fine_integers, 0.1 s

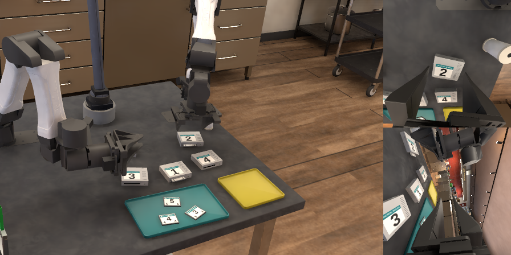R 341 -5 121, 8 100 2, 0 -2 100, 24. L 202 219 46, 6 -1 -100, 21 98 0, 75. Camera 1404 -461 857, -75 43 -51, 44 89 11
34057,-507,12129,894,21610,21944,2409,20156,21895,4632,3189,30675,-25,7500

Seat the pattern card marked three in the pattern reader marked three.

33979,-3019,12254,875,21595,21973,2403,22812,20641,6721,2302,30212,82,5602
